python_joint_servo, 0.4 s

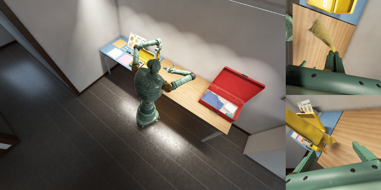R joints 112 36 -123 123 41 -35 -72, 466 -25 374, 52 61 -60, 56 -77 -29, 105. L joints 116 37 -85 93 133 -118 6, 515 185 561, 34 -2 -94, 94 0 34, 3. Torso joints 453. Base. Camera -803 -467 1720, 42 30 -86, 59 -81 1
right.servo_j([1.948, 0.626, -2.142, 2.149, 0.708, -0.606, -1.252])
right.gripper.move(0.105)
left.servo_j([2.021, 0.650, -1.481, 1.616, 2.323, -2.065, 0.098])
left.gripper.move(0.003)
torso.move(0.453)
base.move(0.000, 0.000, 0.000)

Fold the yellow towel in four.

right.servo_j([1.941, 0.610, -2.149, 2.112, 0.854, -0.581, -1.157])
right.gripper.move(0.102)
left.servo_j([2.021, 0.649, -1.481, 1.616, 2.323, -2.066, 0.096])
left.gripper.move(0.001)
